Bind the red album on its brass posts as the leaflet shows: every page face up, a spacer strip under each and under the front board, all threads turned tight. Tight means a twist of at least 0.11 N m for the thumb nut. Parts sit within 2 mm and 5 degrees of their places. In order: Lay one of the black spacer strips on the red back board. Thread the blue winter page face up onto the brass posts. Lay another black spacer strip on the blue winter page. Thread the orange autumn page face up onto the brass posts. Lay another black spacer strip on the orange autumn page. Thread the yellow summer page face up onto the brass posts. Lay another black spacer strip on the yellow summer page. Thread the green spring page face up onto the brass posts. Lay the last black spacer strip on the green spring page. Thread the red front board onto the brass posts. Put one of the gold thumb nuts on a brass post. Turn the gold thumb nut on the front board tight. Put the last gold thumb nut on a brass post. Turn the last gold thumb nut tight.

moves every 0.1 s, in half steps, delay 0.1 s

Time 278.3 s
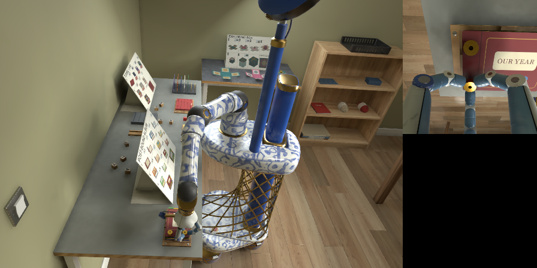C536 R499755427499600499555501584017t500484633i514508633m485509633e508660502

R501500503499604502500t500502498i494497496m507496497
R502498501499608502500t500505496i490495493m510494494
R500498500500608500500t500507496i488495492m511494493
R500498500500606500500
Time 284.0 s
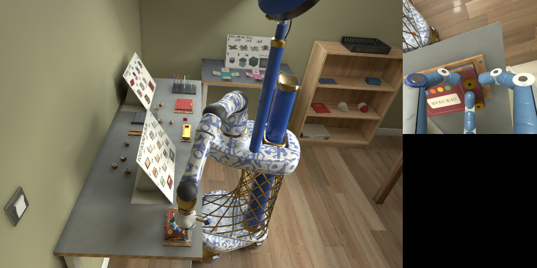C536 R499754428498600500434499425032t500476633i521512633m479512633e524653495

R500500500501390498500
R500500500501392498500
R500500500501392498500
R500500500501392498500
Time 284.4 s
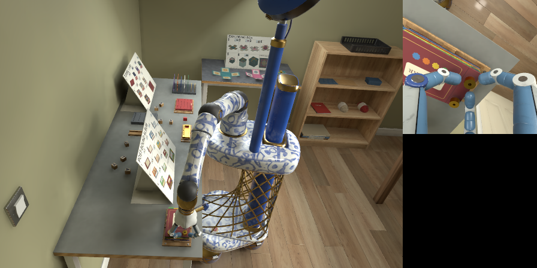C536 R499754427498600500512500401032t500476633i521512633m479512633e519653497

R499498502500392500500
R500498500500392500500
R500500500501392498500
R500500500501392498500
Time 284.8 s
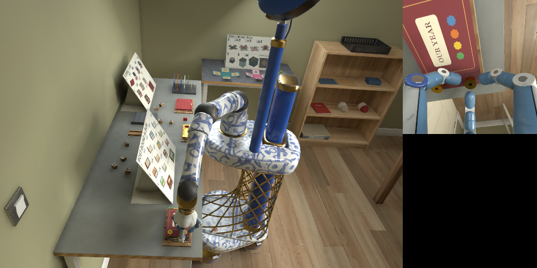C536 R499754427498600500575501434032t500476633i521512633m479512633e515655499

R499500502500390500500
R502500501500390500500
R500500500501390498500
R500500500501392498500
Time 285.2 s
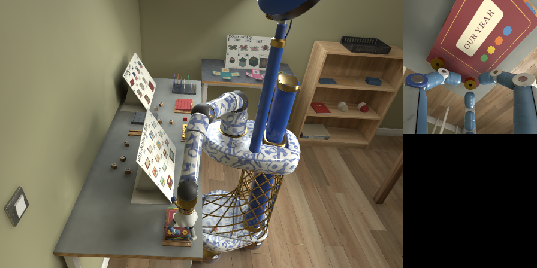C536 R499754427498600499598502520032t500476633i521512633m479512633e512657501

R500498500501392498500t500501500i499500500m501500500
R500498500500400500500t500502499i498499499m502499499
R500500500500414500500t500504498i495497497m505497497
R500500500500442500500t500501500i498499499m502499499
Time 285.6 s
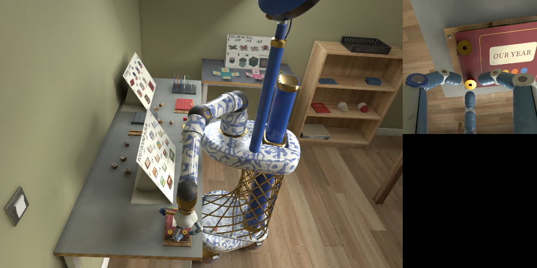C536 R499754427499600500553501584030t500477632i520512633m480512633e509659502

R500500500500476500500t500502500i497498499m503498499
R499500502500494500500t500499502i502501502m498501502
Rt500499501
Rt500500501i501501501m499500501
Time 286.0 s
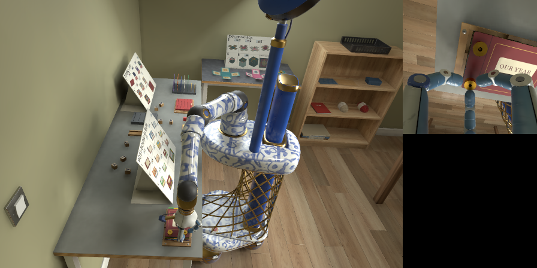C536 R499754427499600500529501596024t500479632i517510631m483510631e508660502

R502500501t500505500i496498500m504498500
R502504501
R502506501t500505499i496498500m504498500
R499504502500502500500t500504500i496498500m504497500
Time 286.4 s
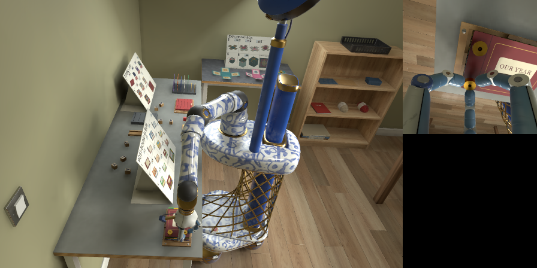C536 R499754427499600500529501596019t500483633i516509632m485509632e508660502

R499502502500504500500t500504500i496498500m504497500
R499502502500506500500t500499500i499500500m501499500
R500502500500524500500t500502497i496498497m505497496e497504503
R500502500500552500500t500505495i492495494m509495493
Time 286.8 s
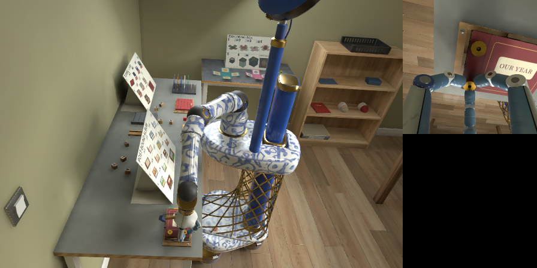C536 R499755428499600500534501594016t500484633i514508633m486508633e508660502

R500502500498578499500t500508495i490494493m510494492
R500500500499596502500t500507496i491495494
R499500502499604502500
R500500500499608502500i491496494
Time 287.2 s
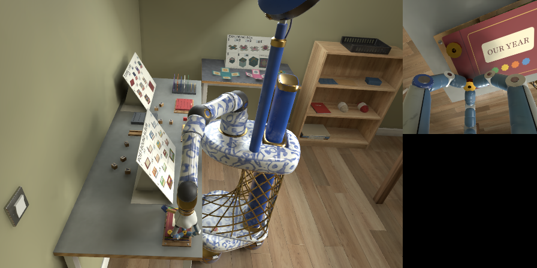C536 R499755428499600499582502556014t500485631i513507632m487508632e509659502

R500500500500608500500
R500500500500606500500
R499500502500606500500
R499500502499608502500
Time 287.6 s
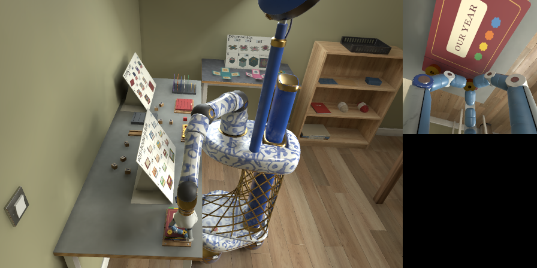C536 R499755428499600499598501479014t500485631i513507631m487508632e512657500

R499500502499606502500
R500500500500606500500
R499500502500608500500
R499500502500608500500
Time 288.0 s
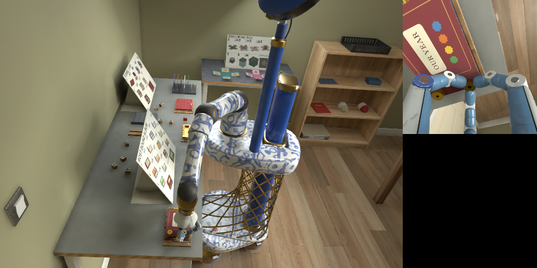C536 R499755428498600499552500415014t500485631i513507631m487508632e516655498

R499500502500606500500
R499500502500606500500m509492493
R499500502501608503500
R499500502501606503500
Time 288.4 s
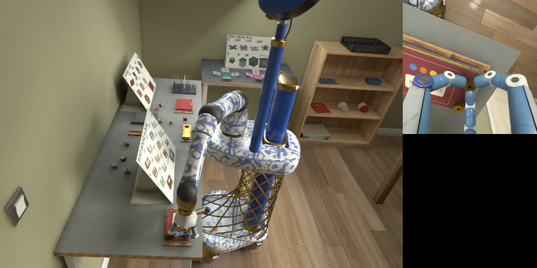C536 R499755428499600500484499401014t500485631i513507631m487508632e520654497

R499500502500606500500
R499500502498608499500
R499500502499606502500
R501500503501606503500
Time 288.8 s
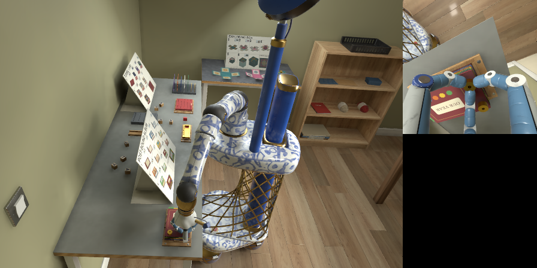C536 R499755428499600500412499453014t500485632i513507631m487508632e524653495

R501500503500606500500
R499500502500606500500
R499500502500606500500
R501500503499608502500
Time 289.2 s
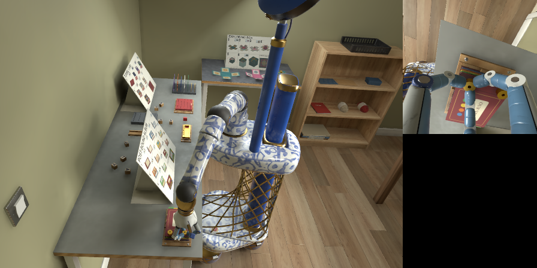C536 R499755428500600500405500531014t500485632i513507631m487508632e528653493

R501500503499608502500
R500500500502606501500
R500500500502606501500
R500500500499606502500
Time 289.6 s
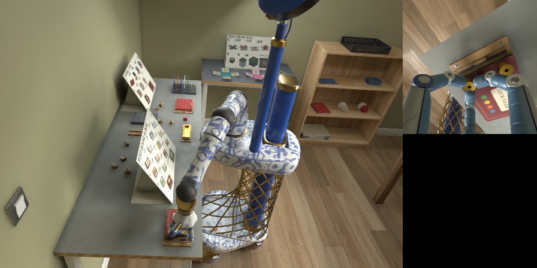C536 R499755428500600500457500590014t500485632i513507631m487508632e532654491

R500500500499598502500
R500500500500584500500t500506497i491497495m508493494
R500500500502558501500t500503498i496498497m504496497
R502500501502526501500t500499500i500499500m501500500
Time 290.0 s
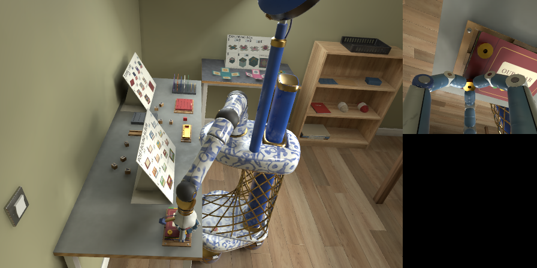C536 R499755428499600499524501597014t500485632i513507631m487508632e536654490

R502500501500506500500i501500500m499501500
Rt500498500i501501500
R500500500500500500500t500498500i502501500m498501500
Rt500497500i503502500m497502500
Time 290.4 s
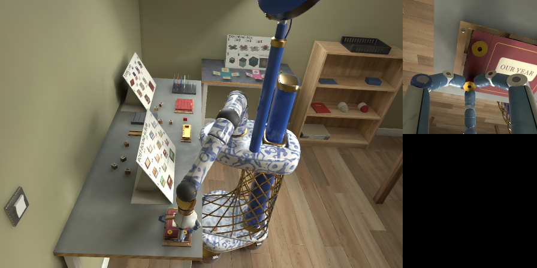C536 R499755428499600499530501595017t500483632i515508632m486508632e537654490

Rt500494500i506504500m494503500
hold
Ri503503501
Rt500499501
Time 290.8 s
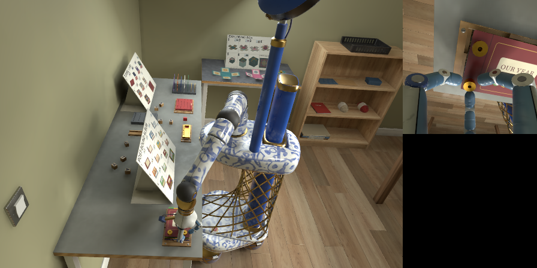C536 R499755428499600499530501595030t500477632i520511632m480511632e537654490

R500498500500494500500
R500494500500488500500
R499494502500472500500
R499494502500450500500
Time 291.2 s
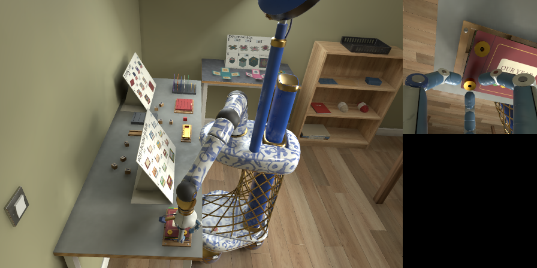C536 R499754428499600499523501597031t500476633i521512633m480512632e537654490

R500496500500436500500
R500498500500430500500
R500498500500422500500
R500498500501408498500
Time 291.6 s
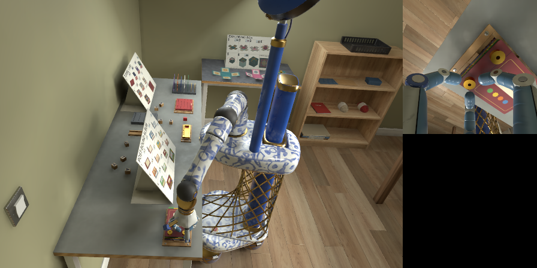C536 R499754428499600500482500598031t500476633i521512633m480512632e535653491

R500500500499400497500
R499500502499396497500
R499498502500396500500
R500500500500396500500
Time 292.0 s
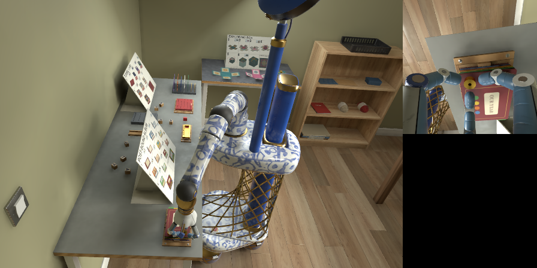C536 R499754428499600500415499552031t500476633i521512633m480512632e531652492

R500500500500398500500
R499500502501398498500
R500498500501396498500
R500498500501396498500
